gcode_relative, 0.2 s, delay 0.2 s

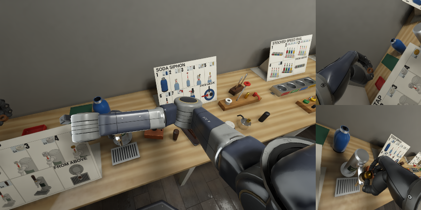R 451 51 220, 1 0 -100, 87 -49 1, 16, tips 16 25 106, 18 68 107, 6 45 63, -10 43 56, -22 42 51. L 493 363 378, 32 12 -94, -89 39 -25, 14, tips 15 -31 124, 23 -60 125, 6 -60 125, -10 -43 56, -22 -42 51. Base. Head -17 49. Camera 108 -22 726, 63 -20 -75, -30 -95 0

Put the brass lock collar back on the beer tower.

T1 G91 G1 X1.3 Y0.1 Z0.1 A0.1 B-0.2 C15.1 S20.8
T1 M100 (middle) 0.0 0.0 2.5
T1 M100 (ring) 0.1 -0.2 4.7
T1 M100 (little) 0.9 -1.3 4.2
T2 G91 G1 X-0.2 Y0.3 Z0.0 A0.0 B0.0 C0.0 S0.2
